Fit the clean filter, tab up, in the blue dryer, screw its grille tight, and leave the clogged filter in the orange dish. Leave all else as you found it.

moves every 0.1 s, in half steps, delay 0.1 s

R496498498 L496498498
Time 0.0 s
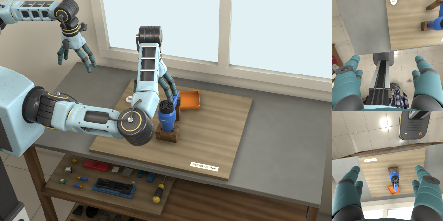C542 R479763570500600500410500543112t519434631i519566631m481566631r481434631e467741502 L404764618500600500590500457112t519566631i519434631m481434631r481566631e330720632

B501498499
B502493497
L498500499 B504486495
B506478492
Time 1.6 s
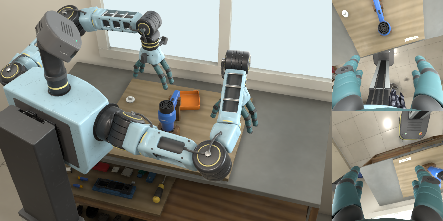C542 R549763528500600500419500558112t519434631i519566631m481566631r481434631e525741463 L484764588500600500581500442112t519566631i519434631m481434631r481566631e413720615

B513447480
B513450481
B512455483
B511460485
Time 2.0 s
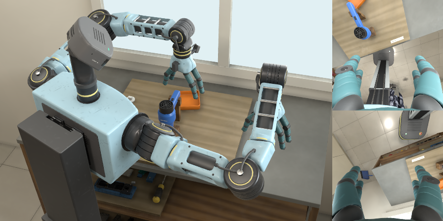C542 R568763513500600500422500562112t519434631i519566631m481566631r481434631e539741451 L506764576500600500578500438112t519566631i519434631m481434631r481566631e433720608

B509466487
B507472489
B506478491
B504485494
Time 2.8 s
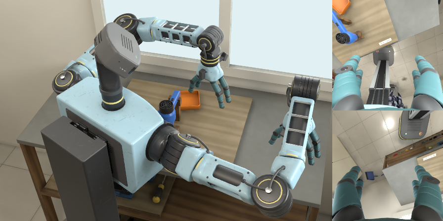C542 R584763500500600500425500566112t519434631i519566631m481566631r481434631e554741437 L524764566500600500575500434112t519566631i519434631m481434631r481566631e456720600

R498510498e500510500 L498510498e507510495
R503526496e502526502 L501524496e505526497
R501542496e500540500 L500542498e502542498
R498554500e498546498 L498556500e502552500
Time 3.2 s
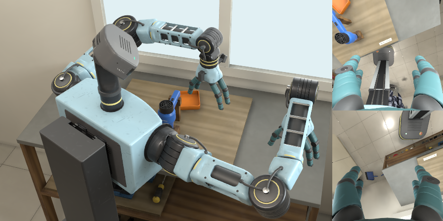C542 R584766499500600500425500566112t519434631i519566631m481566631r481434631e554742437 L525767565500600500575500434112t519566631i519434631m481434631r481566631e457722599

R494556501e497546495 L496556501e502554500
R494554501e498546498 L494554501e502552500
R496548499e500548500 L496546499e502548498
R496544497e502550502 L496544499e503546496
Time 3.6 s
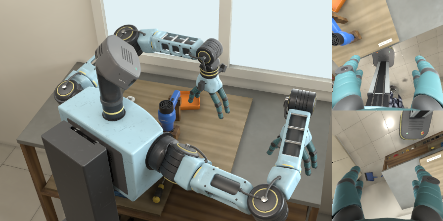C542 R584778499500600500425500566112t519434631i519566631m481566631r481434631e553753436 L525779566500600500575500434112t519566631i519434631m481434631r481566631e457734600

R498546498e502552502 L498546500e503548496
R496548499e502554502 L496548499e502552498
R496542501e505558507 L496542499e503550496
R496528501e509552509 L496528499e503540496
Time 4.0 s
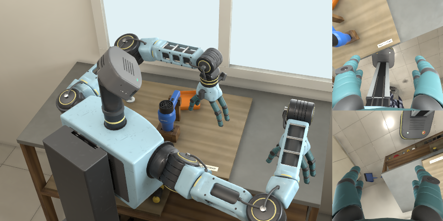C542 R584785499500600500425500566112t519434631i519566631m481566631r481434631e553759436 L525786565500600500575500434112t519566631i519434631m481434631r481566631e457740600

Re507532509
hold
L496500499
hold
hold
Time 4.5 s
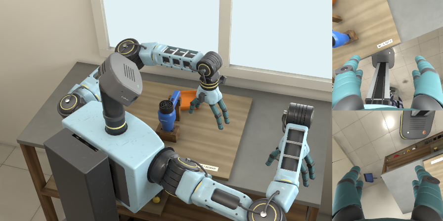C542 R584788499500600500425500566112t519434631i519566631m481566631r481434631e554766437 L525789565500600500575500434112t519566631i519434631m481434631r481566631e457745599

E501500
E514501
E539502
E572504
E604507
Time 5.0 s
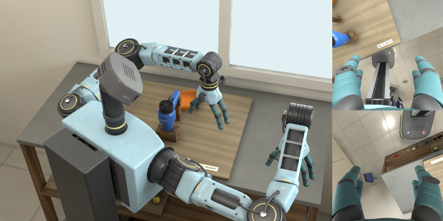C542 R584788499500600500425500566112t519434631i519566631m481566631r481434631e554766437 L525789565500600500575500434112t519566631i519434631m481434631r481566631e457745599

R496498499 E629508
E643509
E646509
E636509
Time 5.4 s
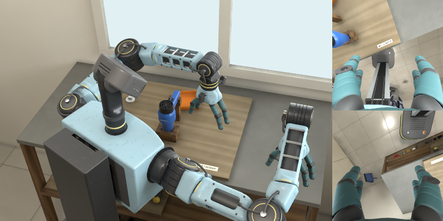C542 R584788499500600500425500566112t519434631i519566631m481566631r481434631e554766437 L525789565500600500575500434112t519566631i519434631m481434631r481566631e457745599

E615507
E585505
E550503
hold
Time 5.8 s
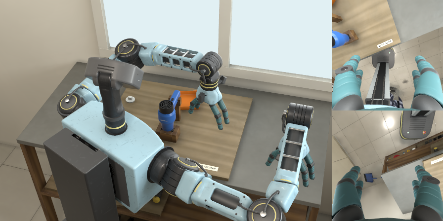C542 R584788499500600500425500566112t519434631i519566631m481566631r481434631e554766437 L525789565500600500575500434112t519566631i519434631m481434631r481566631e457745599

hold
hold
hold
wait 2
R488500509t500507500i500493500m500493500r500507500 L485500506500494500500t500493500i500507500m500507500r500493500
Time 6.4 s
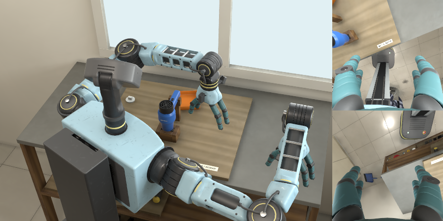C542 R584788499500600500425500566112t519434631i519566631m481566631r481434631e554766437 L525789565500600500575500434112t519566631i519434631m481434631r481566631e457745599

R478502520t500512500i500488500m500488500r500512500e509508512 L472502513500486500500t500488500i500512500m500512500r500488500
R469502533500498500500t500512500e513504517 L460504523500480500500t500488500i500512500m500512500r500488500e485498514
R452502554t500511499i500489499m500489499r500511499e520502530 L439506536500468500500t500489500i500511500m500511500r500489500e449498542
R431502578500496500500t500509500i500490500m500490500r500510500 L414508551500452500500t500489500i500511500m500511500r500489500
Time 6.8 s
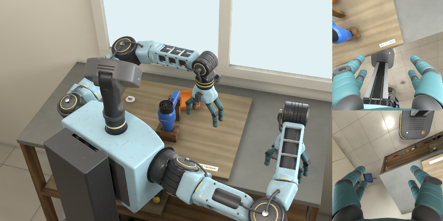C542 R579789504500600500425500566090t519447631i519554631m481554631r481446631e556767440 L519790569500600500583501444091t519553631i519446631m481446631r481554631e451745604

R413502595500494500500i500490501m500490501r500510501 L394510562500442500500t500489500i500511500m500511500r500489500
R408506600500494500500i500497500m500497500r500503500 L384510569500436500500t500489500i500511500m500511500r500489500
R408506600t500507500i500490500m500490500r500510500e537504587 L383510567500436500500t500489500i500511500m500511500r500489500e428504533
R410508600502496501500t500517499i500476498m500476498r500524498e530492593 L383512567501436502500t500489500i500511500m500511500r500489500e379508542
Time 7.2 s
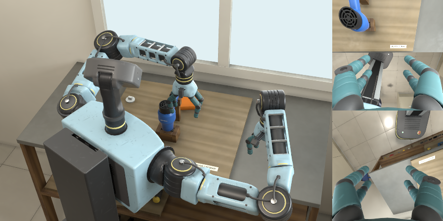C542 R564790522500600499422501563075t519454631i519546632m481546632r481454632e563768454 L499792581501600500598500478065t519540631i519458631m481458631r481542631e432745616

R410508600502494501500t500504500i500495500m500495500r500505500e524476593 L385512567499436502500t500488500i500511500m500511500r500489500
R408508600t500495500i500506500m500506500r500494500e517462597 L383512567498434501500t500488500i500512500m500512500r500488500
R406508601502494501500e509454599 L383510567498434501500t500488500i500512500m500512500r500488500
R408510600e499446601 L381512568501434502500t500494500i500513500m500513500r500487500
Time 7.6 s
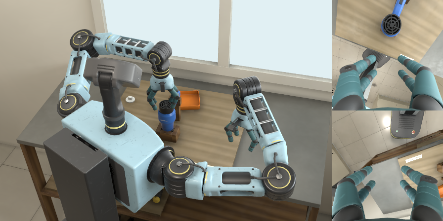C542 R548791541500600499420501561069t519456631i519542632m481542632r481458632e567762471 L479794593501600500598499519038t519525631i519471632m481471632r481529632e408748621

R410510600502494501500i500504499m500504499r500496499e491454610 L383512567501434502500t500494500i500506500m500506500r500494500
R410510600e482458614 L385512567501436502500i500506500m500506500r500494500
R410510600502494501500e472460615 L385510567501436502500t500494499i500508498m500508498r500492498
R410510600 L385512567501434502500t500499500i500503500m500503500r500497500
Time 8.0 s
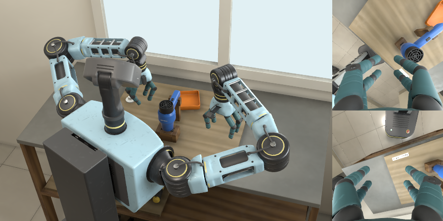C542 R532793559501600499419501558075t519455631i519545631m481545631r481455631e564753492 L458796606501600500583499556023t519519631i519480631m481480631r481520631e383755617

R411510602502494501500 L385512567501434502500i500501500m500501500r500499500
R411512602 L385510567501434502500t500501500
R410512600502494501500 L389510566501436504500
R410514600 L394510562501440504500
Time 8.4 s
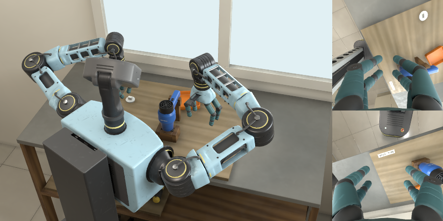C542 R518795575501600499417502556075t519455631i519546631m481546631r481454631e558751508 L440798617501600500557499582022t519519631i519481631m481481631r481519631e369763610

R410514600503494503500 L412508550501450502500
R410514600505494503500 L433506536501462502500
R410516600504494501500 L462502520501478502500
R412518597504494501500
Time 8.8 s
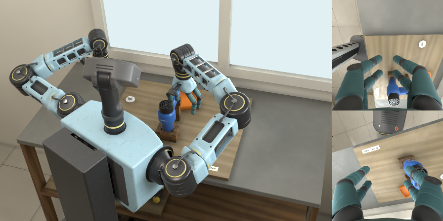C542 R502798594501600499415501553075t519455631i519546631m481546631r481454631e543751527 L425800626501600500531500595022t519519631i519481631m481481631r481519631e358770600

R419520587
R431518576503496503500
R449516552
R469514531
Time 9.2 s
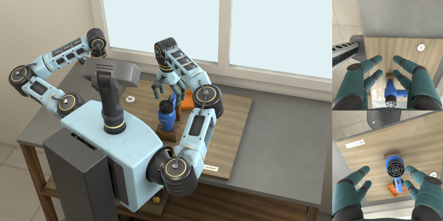C542 R489801610501600499414501551075t519455631i519546631m481546631r481454631e523753540 L424800627500600500529500596022t519519631i519481631m481481631r481519631e357770599

R483510515
R493506506
hold
hold
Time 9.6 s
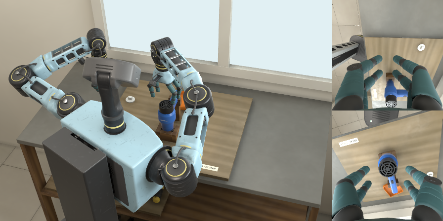C542 R486803613500600500414500551075t519455631i519546631m481546631r481454631e516755543 L424800626500600500529500596022t519519631i519481631m481481631r481519631e357770600

hold
R499500496
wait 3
R501498496 L501498496
R502498491 L502496493
hold
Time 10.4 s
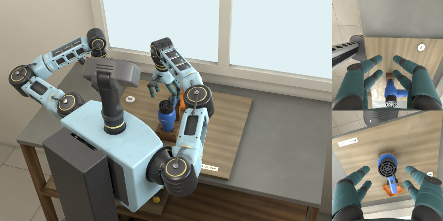C542 R485803613500600500414500551075t519455631i519546631m481546631r481454631e516755543 L424800626500600500529500596022t519519631i519481631m481481631r481519631e357770599

hold
hold
hold
R501514498500510500500t500504500i500494500m500494500r500506500
R502532499500520500500
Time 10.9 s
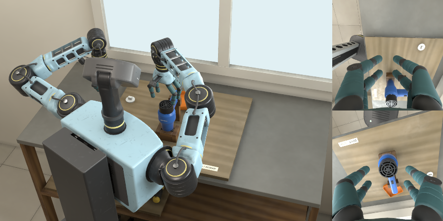C542 R485803612500600500414500551075t519455631i519546631m481546631r481454631e517755542 L424800626500600500529500596022t519519631i519481631m481481631r481519631e357770600

R502550499500530500500t500504500
R500560500502532499500t500505500i500495500m500495500r500505500
R499554498502524499500i500496500m500496500r500504500
R501540496t500501500i500499500m500499500r500501500
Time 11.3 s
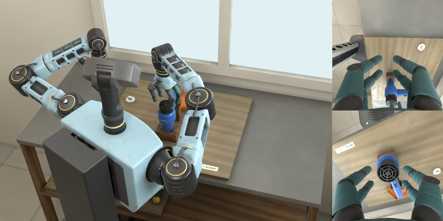C542 R486811613500600500423500564065t519459631i519540631m481540631r481460631e517759543 L424800626500600500529500596022t519519631i519481631m481481631r481519631e357770600

R501522496t500507499i500488499m500488499r500512499
Rt500501500i500499500m500499500r500501500
Rt500508499i500489499m500489499r500511499
Rt500499500i500504500m500504500r500496500
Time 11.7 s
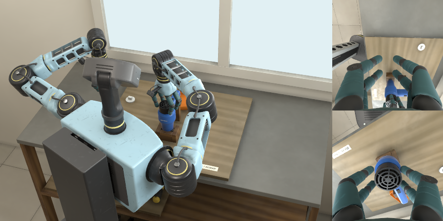C542 R486817613500600500426500568052t519465631i519533631m481533631r481467631e518761543 L424800626500600500529500596022t519519631i519481631m481481631r481519631e357770600

hold
hold
R499498496500498500500t500507500i500494500m500493500r500507500
Rt500512500i500488500m500488500r500512500
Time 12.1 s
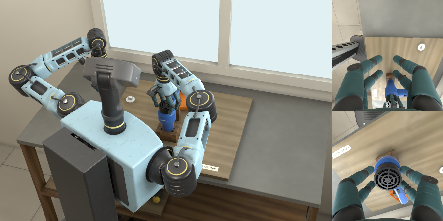C542 R486817613500600500426500567055t519464631i519536631m481536631r481464631e518761543 L424800626500600500529500596022t519519631i519481631m481481631r481519631e357770600

R498498499500496500500t500512500
R499500498500494500500t500501500i500497500m500497500r500503500
R499500498500490500500t500510497i500483496m500483496r500517496
R499500496500488500500t500520493i500469488m500468488r500532488
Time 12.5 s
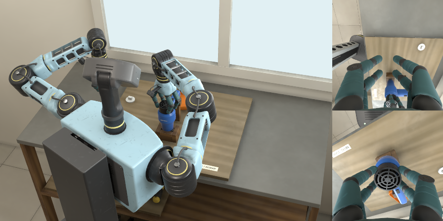C542 R485817613500600500425500566042t519471631i519530631m481530631r481470631e517761543 L424800626500600500529500596022t519519631i519481631m481481631r481519631e357770600

R499500496500480500500t500525490i500462483m500461482r500539482
R499498496500470500500m500463483
R499498496500452500500
R499498496500434500500t499523492r500537483
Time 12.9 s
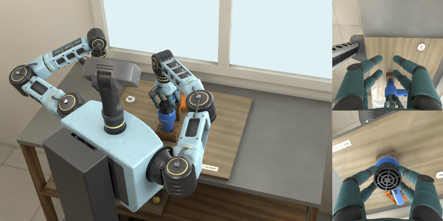C542 R486817613500600500418500557038t520473630i519527631m481527631r481472631e517761543 L425800626500600500529500596022t519519631i519481631m481481631r481519631e357770600

R499498496500408500500
R501498496500388500500
R501498496500374500500
R501498496500372500500
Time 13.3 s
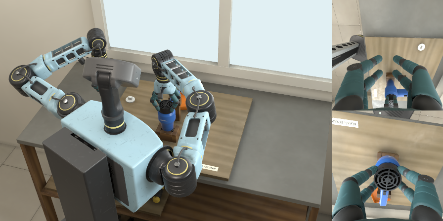C542 R485817613500600500400500508038t520473630i519527631m481527631r481472631e517762543 L424800626500600500529500596022t519519631i519481631m481481631r481519631e357770600

R499498496500370500500
R499498496500370500500
R499498496500370500500
R501498496502372499500
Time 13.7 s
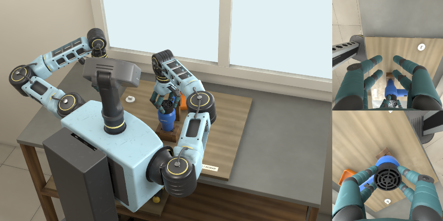C542 R485817613500600500426500433038t520473630i519527631m481527631r481472631e517762543 L424800626500600500529500596022t519519631i519481631m481481631r481519631e357770600

R501498496502372499500
R501498496500372500500
R499498498500370500500
R499498498500370500500
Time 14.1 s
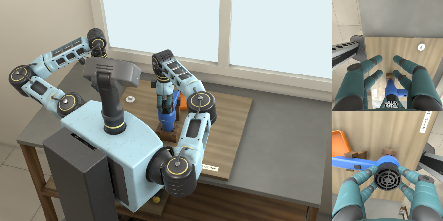C542 R486817613500600499507500400038t520473630i519528631m481528631r481472631e517763543 L424800626500600500529500596022t519519631i519481631m481481631r481519631e357770600

R499498496502370499500
R499498496502372499500
R499498496500372500500
R499498496500370500500
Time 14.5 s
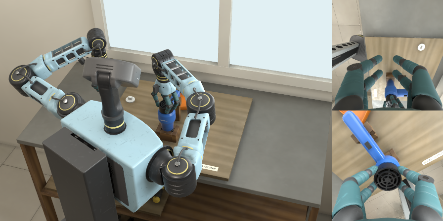C542 R485816613500600500571500429038t520473630i519528631m481528631r481473631e517763543 L424800626500600500529500596022t519519631i519481631m481481631r481519631e357770600

R499498496501370502500
R501498496501370502500
R501498496500372500500
R501498498500372500500
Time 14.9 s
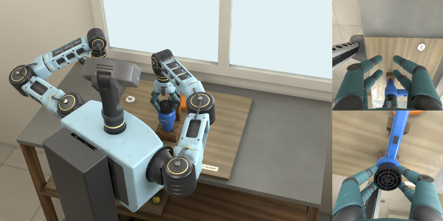C542 R485816613500600499599500513038t520473630i519528631m481528631r481472631e517764543 L424800626500600500529500596022t519519631i519481631m481481631r481519631e357770600

R499498498500372500500
R499496496501370502500i501464483m501463483r501537483
R501498496501370502500i501464483m501463483r501537483
R501498496501370502500t498522492i501464483m501463483r501537483
